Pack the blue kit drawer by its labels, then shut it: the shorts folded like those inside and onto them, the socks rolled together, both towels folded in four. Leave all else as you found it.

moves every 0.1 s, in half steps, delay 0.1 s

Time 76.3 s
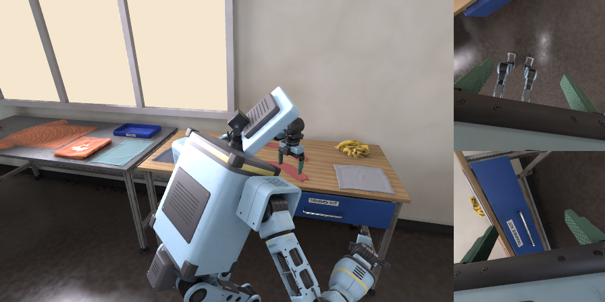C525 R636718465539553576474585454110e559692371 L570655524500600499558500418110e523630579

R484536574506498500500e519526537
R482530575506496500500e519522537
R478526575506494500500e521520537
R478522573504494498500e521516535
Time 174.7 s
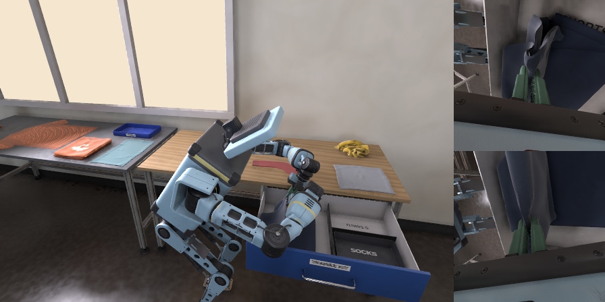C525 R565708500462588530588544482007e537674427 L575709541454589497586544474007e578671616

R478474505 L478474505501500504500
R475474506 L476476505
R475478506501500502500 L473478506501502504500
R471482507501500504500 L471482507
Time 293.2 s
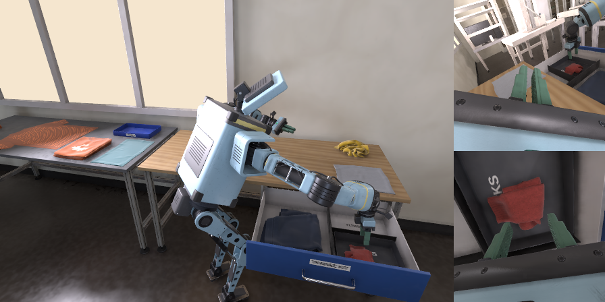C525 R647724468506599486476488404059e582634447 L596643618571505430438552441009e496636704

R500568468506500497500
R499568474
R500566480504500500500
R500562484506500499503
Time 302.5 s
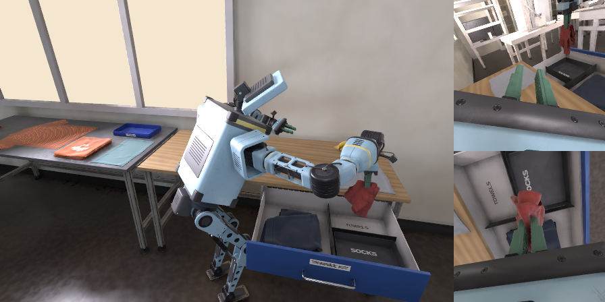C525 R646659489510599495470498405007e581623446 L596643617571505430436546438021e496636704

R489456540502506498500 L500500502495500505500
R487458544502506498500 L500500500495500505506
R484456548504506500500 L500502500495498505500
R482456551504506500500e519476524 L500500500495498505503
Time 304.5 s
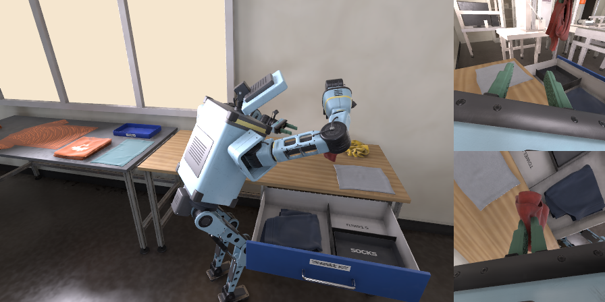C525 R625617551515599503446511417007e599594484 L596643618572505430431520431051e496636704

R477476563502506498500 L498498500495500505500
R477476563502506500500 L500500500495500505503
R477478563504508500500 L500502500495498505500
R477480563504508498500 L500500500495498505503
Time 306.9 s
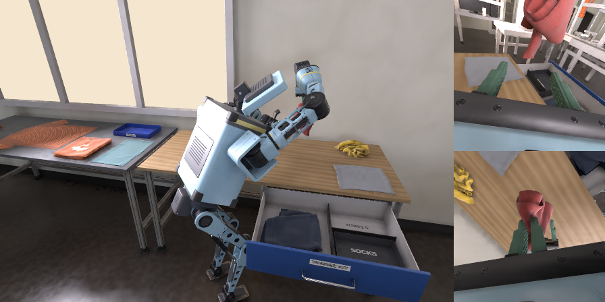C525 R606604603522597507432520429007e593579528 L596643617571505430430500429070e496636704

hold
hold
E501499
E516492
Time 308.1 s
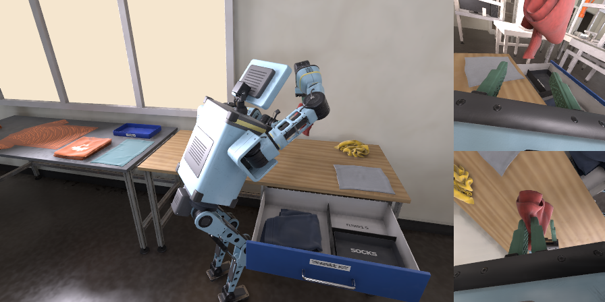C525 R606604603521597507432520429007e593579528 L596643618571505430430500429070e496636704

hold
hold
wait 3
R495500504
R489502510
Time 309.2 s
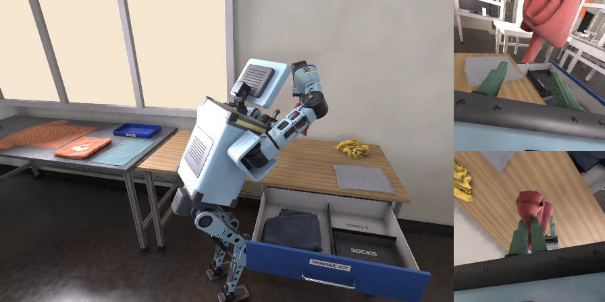C525 R602605606521597507432520429007e592579531 L596643618571505430430500429070e496636704

R467500518e486488515
R466500515
R463500511
R463500508
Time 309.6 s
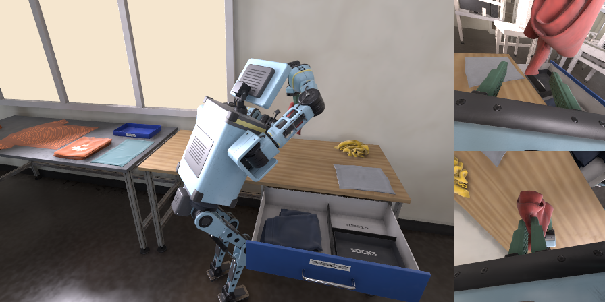C525 R594605610522597507432520429007e589577535 L596643618571505430430500429070e496636704

R461500503
R464500498
R479506497
R494512499
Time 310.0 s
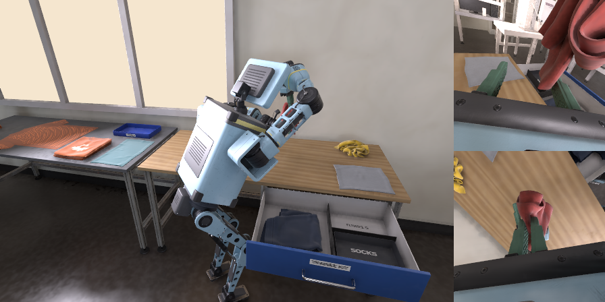C525 R586605611522597508433520429007e588576535 L596643617571505430430500429070e496636704

R501518498
R501522498
R500526500
R498528499
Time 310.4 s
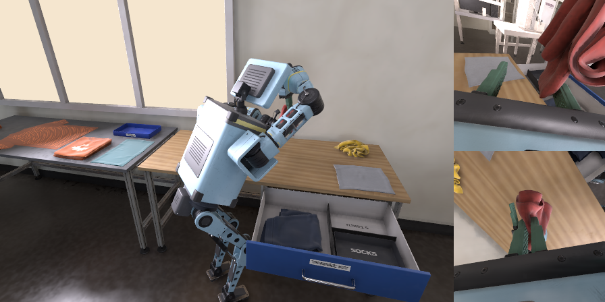C525 R586609610521597507432520429007e589577535 L596643617571505430430500429070e496636704

R498530499
R499530497
R501528498e506504494
R500528500
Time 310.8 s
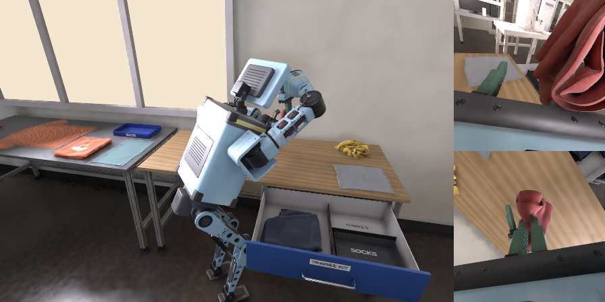C525 R585616610521597507432520429007e592580533 L596643617571505430430500429070e496636704

R498528499
R498524499
R498518499
R500514500
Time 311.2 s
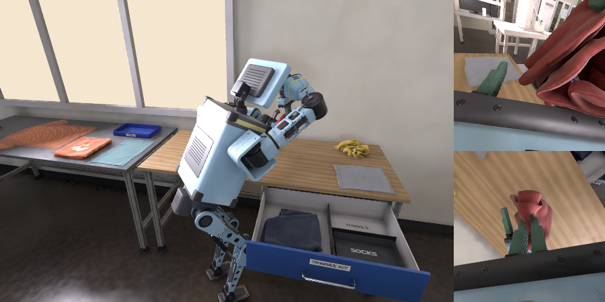C525 R585622610521597507432520429007e593582533 L596643618571505430430500429070e496636704

hold
hold
hold
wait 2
R502496501
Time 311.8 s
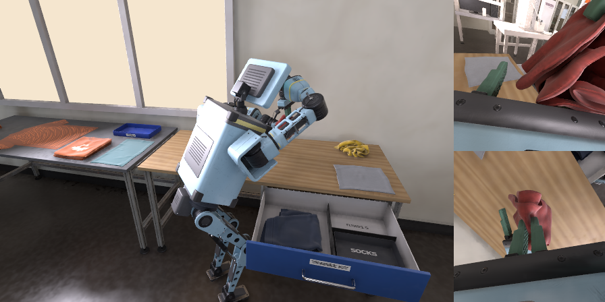C525 R585623610521597507432520429007e594582533 L596643617571505430430500429070e496636704

R506494506
R510494511
R513496514
R513500514
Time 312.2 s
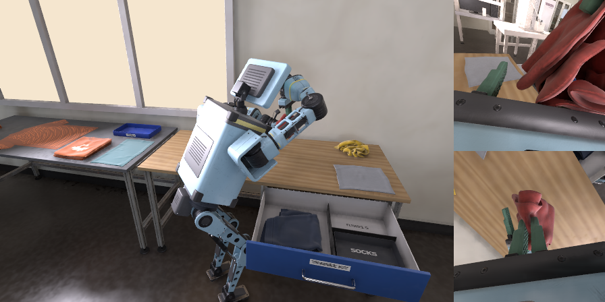C525 R587622612521597507432520429007e593582535 L596643617571505430430500429070e496636704

R513504514
R512506512
R508506507
R502504504
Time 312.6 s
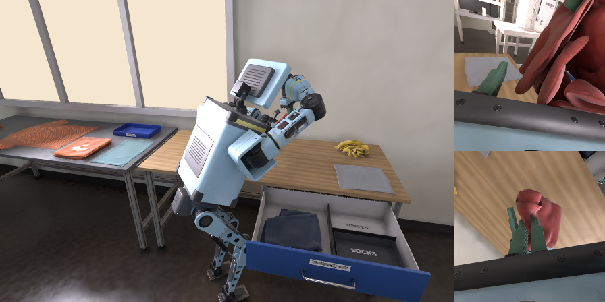C525 R590623614521597507432520429007e593584537 L596643618571505430430500429070e496636704

hold
hold
R500500500
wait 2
L500500500500500500490
R502502501 L500500500500500500481
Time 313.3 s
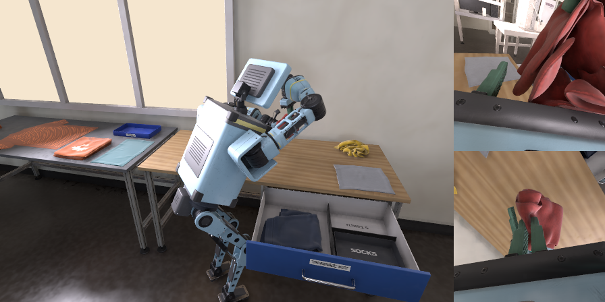C525 R590623614521597507432520429007e593584537 L596643617571505430430500429063e496636704

R503502502
R502504504 L500500500500500500490
R502504504
R502504504 L500500500500500500490
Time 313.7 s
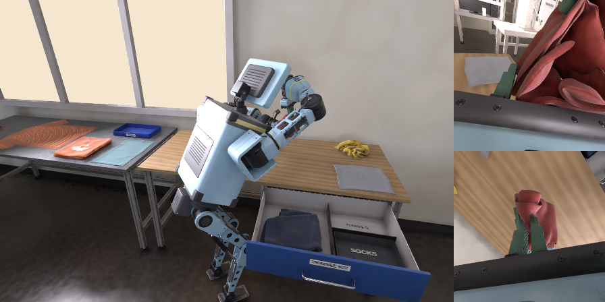C525 R590624615521597507432520429007e593584537 L596643617571505430430500429040e496636704

R502504504
R505504503 L500500500500500500490
R505504503
R502504504 L500500500500500500490
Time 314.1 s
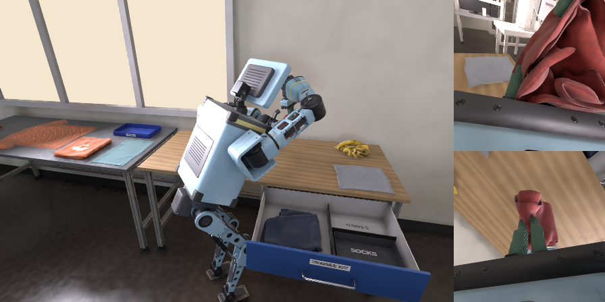C525 R591625616521597507432520429007e593585538 L596643617571505430430500429020e496636704

R502504504
L500500500500500500495
R502502501 L500500500500500500495
R502502501
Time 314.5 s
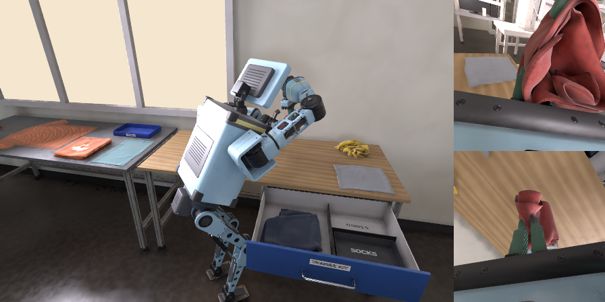C525 R592625616521597507432520429007e593585538 L596643618571505430430500429006e496636704

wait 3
R500500500
hold
R500498500 L500498500
R500488500e504506505 L500488500e498494499
R498470499e510510511 L498470499e497476498
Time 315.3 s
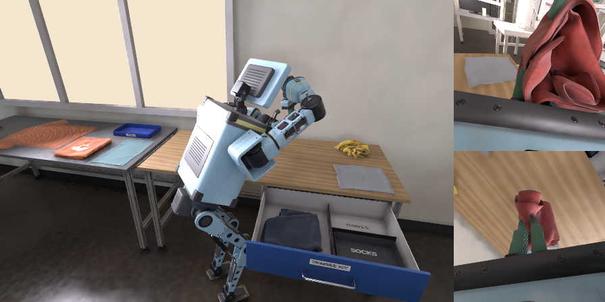C525 R592625616521597507432520429007e593585538 L596643617571505430430500429006e496636704

R498454499501502498500e508504514 L498452499501500498500e495456497
R498448499e502494513 L500448500e496448495
R498458499e499490509 L500458500501500498500e496454495
R500464500e498486508 L498462499e494456494
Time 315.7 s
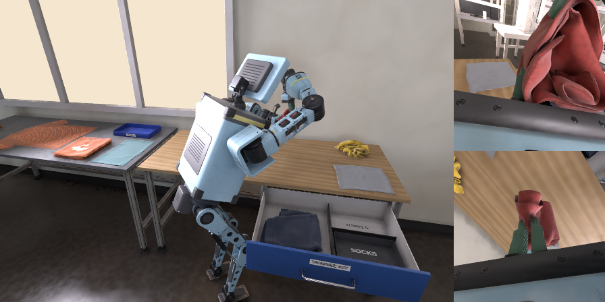C525 R591614616522597508432521430007e594585541 L596632617572504430430502428006e495625703

R500462500501500498500e494482506 L498462499e493452492
R500458500e492482507 L500460500e493448492
R500462500e489486510 L500462500e494448490
R502476501499500502500e489498510 L500474500499500502500e493456489
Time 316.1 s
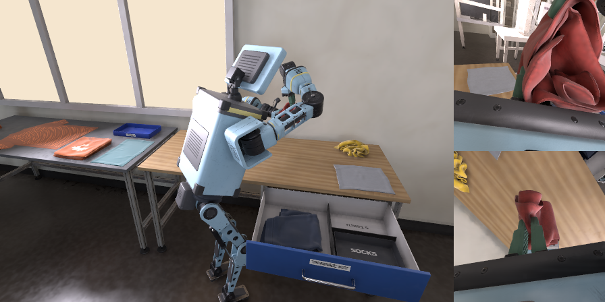C525 R591605616523597508432522430007e593581543 L596622617572504430430502428006e494613701

R505492503498500503500e489510510 L503492502498500503500e494470487
R505506503e496524511 L503508502
Re501518505
R500504500
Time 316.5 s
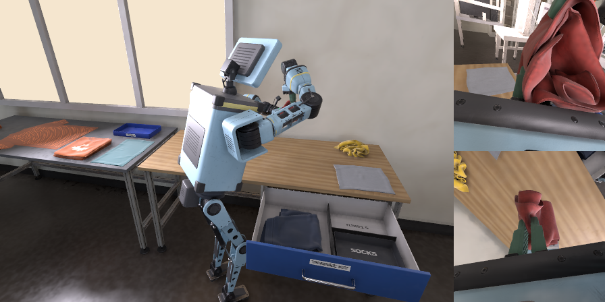C525 R592606617521598507432519429007e592585545 L596623617571505430430499429006e494611700

hold
hold
hold
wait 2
R500498500
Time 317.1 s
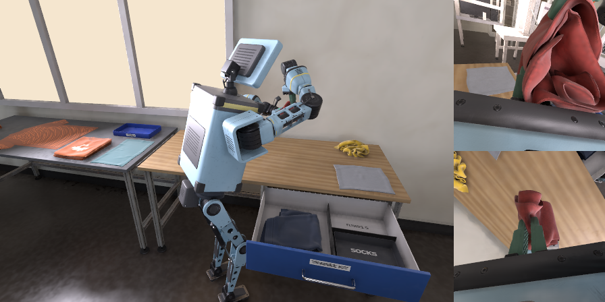C525 R592605617521597507432520429007e592584545 L596622618571505430430500428006e493610700

hold
R496498495
R490500489e503492490
R483502481e507486476
R477504473e509482468
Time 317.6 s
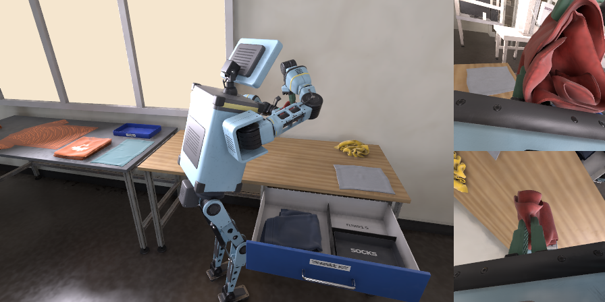C525 R590605615522597507432520429007e592583542 L596622618571505430430500428006e493610700

R476510470e510482467
R477514468e509482464
R478516471e508482466
R480520475e506484469
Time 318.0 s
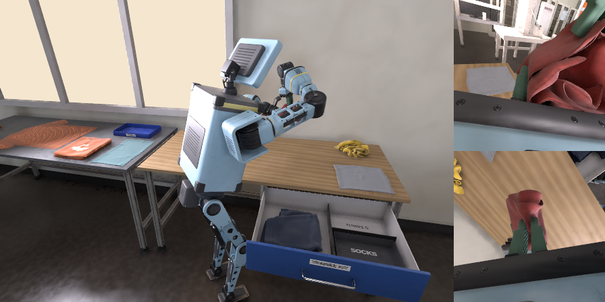C525 R585607608522597507432521429007e595579534 L596622617571504430430500429007e493610700

R488524481e504488477
R494518490500500500513e500486484
R498514496
R498504499499500502500
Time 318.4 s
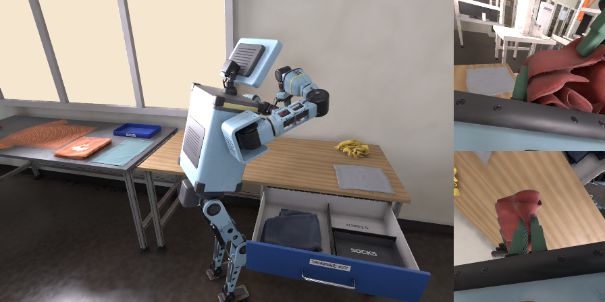C525 R583612605522597507432520429018e595577531 L596622617571505430430500429006e493610700

hold
R500498500500500500525
R499496497
R498494496500500500513e497484494
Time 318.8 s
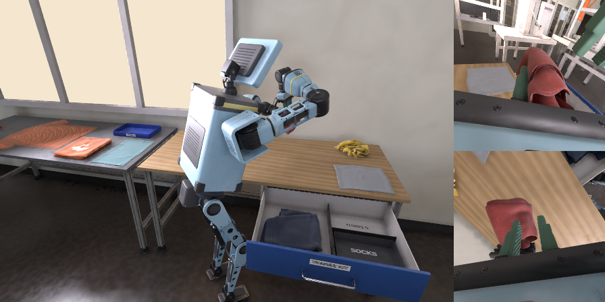C525 R583612605521597507432520429042e595577531 L596622618571505430430500428006e493610700

R498488496e493474492 L500500500
R499480495500500500504e492472490
R502472489e489464482
R508466482500500500506e489460475
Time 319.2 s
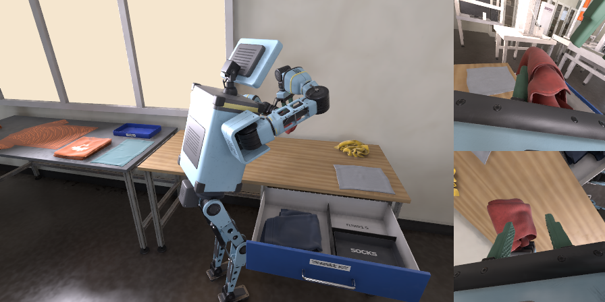C525 R582609604521597507432520429051e593570528 L596622618571504430430500428006e493610700

R518466473e488456465
R530468464500500500505e494466455
R538472459e499482453
R541482457499500502506e507500456
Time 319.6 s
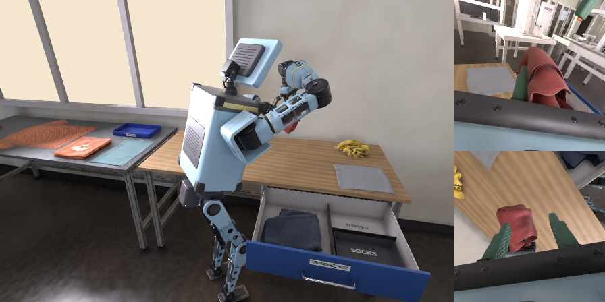C525 R587602597521597507432520430062e592563519 L596622618571504430430500428006e493610700

R541486457e507506456
R544492456500500500506e507506456
R544496456
R544498456500500500504
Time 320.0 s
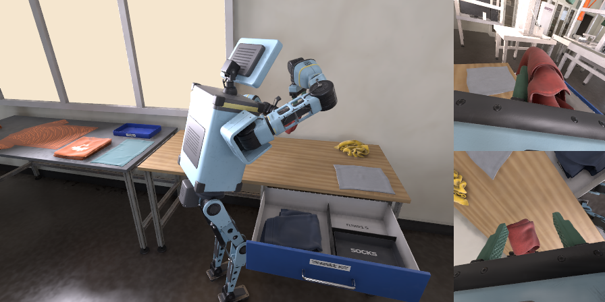C525 R597599587521598507432520430074e594565509 L596622618571505430430500428006e493610700

R541500461
R536502466
R530504473
R521504480
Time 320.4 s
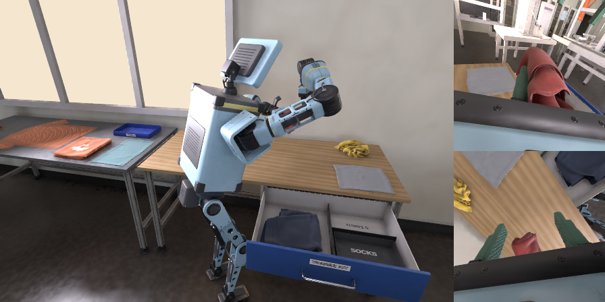C525 R605599580520598507432520429078e595567502 L596622617571505430430500428006e493610700

R512502488
R505500496498500499505
hold
R500500500500500500497
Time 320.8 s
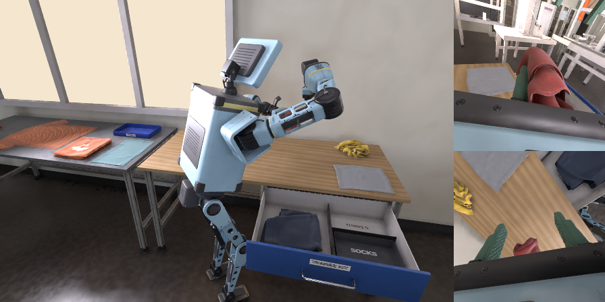C525 R608600577521598507432519429083e595568500 L596622618571505430430500428006e493610700

hold
hold
hold
hold
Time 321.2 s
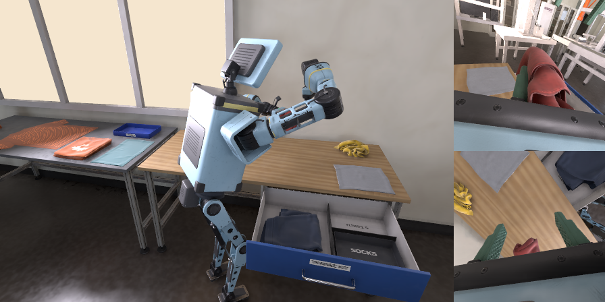C525 R608600577521598507432520429080e596569500 L596622618571505430430500428006e493610700

hold
R500506500503500502500
R500510500508500507494
R503514499509498512500
R503516499508498514491
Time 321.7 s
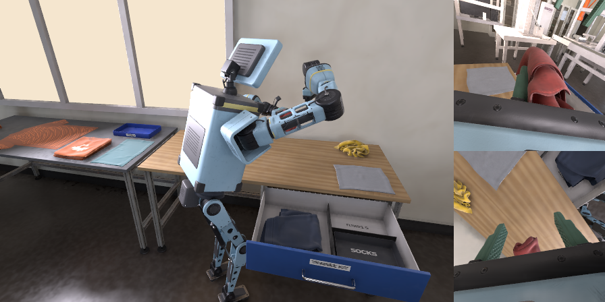C525 R608601577517598511432520430074e596570499 L596622618571505430430500428006e493610700

R502520501512498516500
R502524504515498518493
R502526504516498521500
R504528505517498522493e506528478
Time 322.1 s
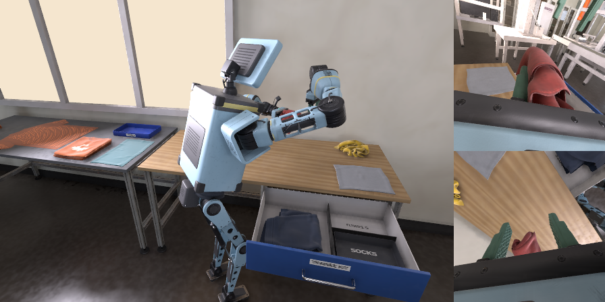C525 R609606577504598520430517431062e598576495 L596622618571505430430500428006e493610700

R505530507518496524500e506534478
R504532509520496525493
R503530511520498525500
R502532513520498525492
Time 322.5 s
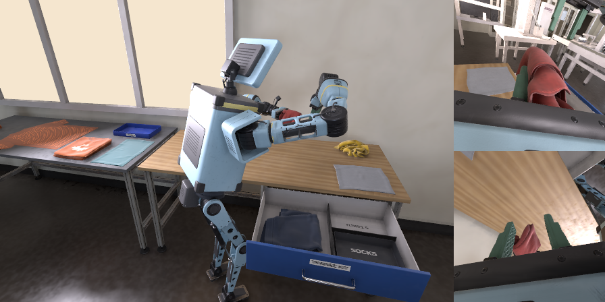C525 R609613579486593534429514431048e599584490 L596622618571505430430500428006e493610700

R503530515520496525500
R502528517522496526493
R502528517521498528500
R502528517519498527492
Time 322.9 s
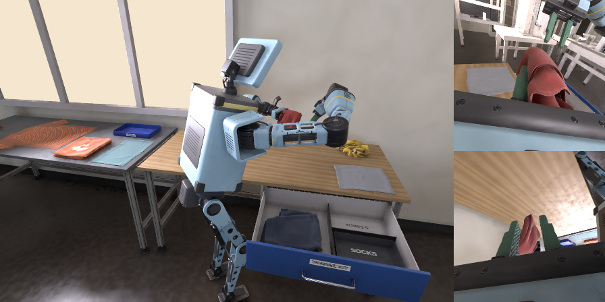C525 R610620582467582547428510431033e601594488 L596622618571505430430500428006e493610700

R499526518520496525500
R498526520522496526493
R498526520522496526500
R495524520520498525494
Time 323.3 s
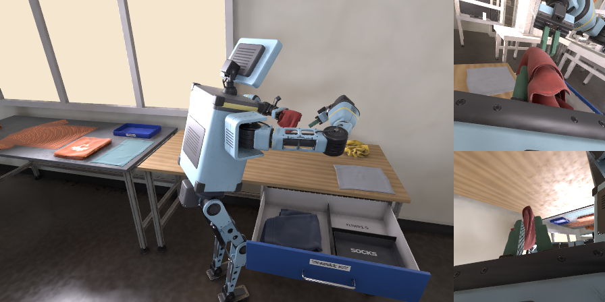C525 R610626587449563558428506431018e602607489 L596622618571505430430500428006e493610700

R492522521518498524500
R492520518516496523496e498536511
R493518517516498521500e498532511
R491514516515498518500e497532510
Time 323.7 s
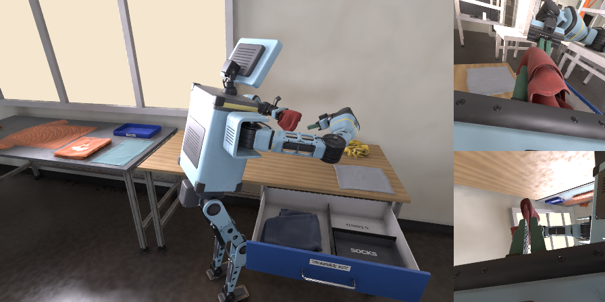C525 R608630591439547564429502430006e601614491 L596622618571505430430500428006e493610700

R489510515513498517500e497528510
R491510511512498516494
R492508509509498512500
R493504508507500508500
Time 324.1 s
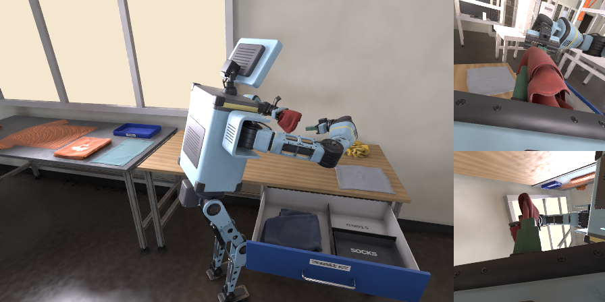C525 R606633594433533567430500429000e601620493 L596622618571505430430500428006e493610700

R495502504504500505500
hold
hold
R499500509
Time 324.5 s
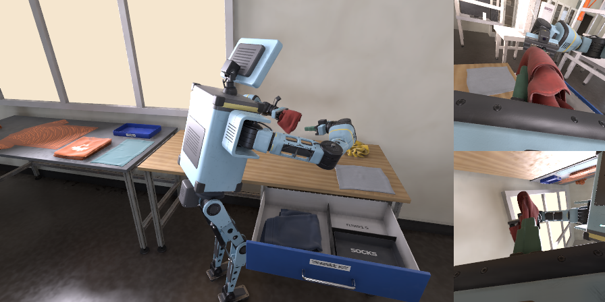C525 R605633595432529567430500429000e600623494 L596622618571505430430500428006e493610700

R498500520502500501500
R495502532502500504500
R491502539502500504500e498522536
R487502541502500504500e497524537
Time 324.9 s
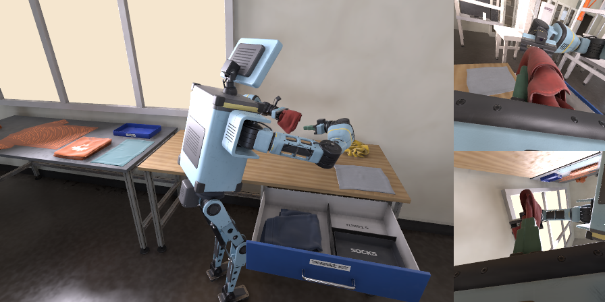C525 R605634600431527567430500429000e601623498 L596622618571505430430500428006e493610700

R484504544504500505500e499516534
R481504544505500503500
R478504542505500503500
R476502537
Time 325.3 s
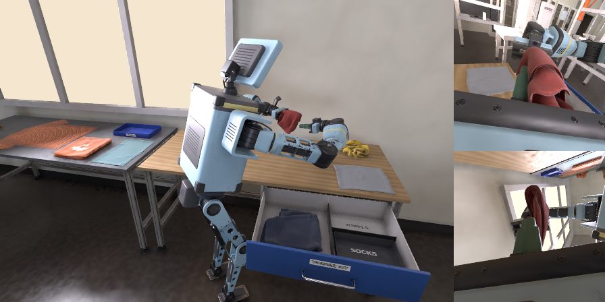C525 R600634611430522568430500428000e600628507 L596622618571505430430500428006e493610700

R475502532502502504500
R479500525
R482500515502500504500
R482498503
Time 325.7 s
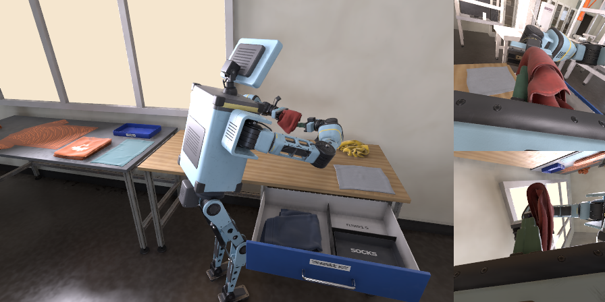C525 R596635616430520569430500429000e599630510 L596622618571505430430500428006e493610700

R480498491500500500500
R476494481
R474494478
R474496480
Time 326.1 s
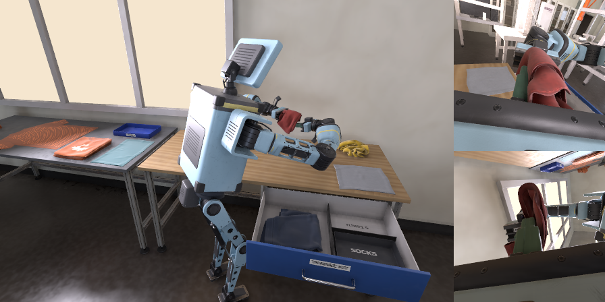C525 R591634614430520569430500429000e599631507 L596622618571505430430500428006e493610700

R478498487
R478500494503500502500
R478500499506500506500
R475506506507500508500
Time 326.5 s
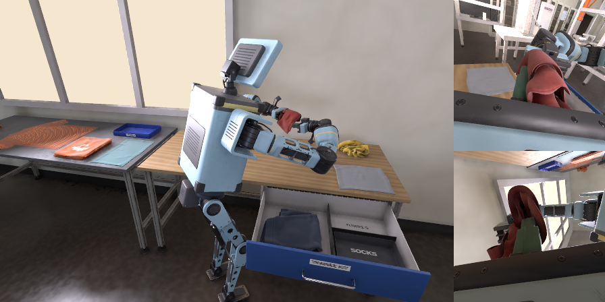C525 R585633611430517569430500429000e598634501 L596622618571505430430500428006e493610700

R473510510508498507500
R474516513508498507500e490520506
R479520513507500508500
R487532506506500506500
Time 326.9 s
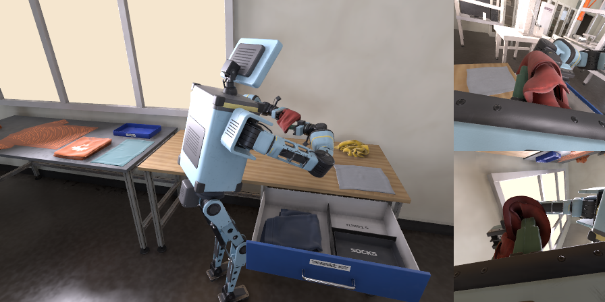C525 R579637614429509570430500428000e595639503 L596622618571504430430500428006e493610700

R494544499
R496546495
R496546495
R495548497
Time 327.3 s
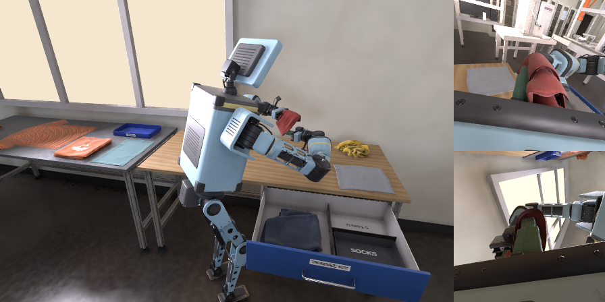C525 R578646613429507570430500428000e593644502 L596622617571505430430500428006e493610700

R495548497
R496546495
R496546495
R496548495e492514498
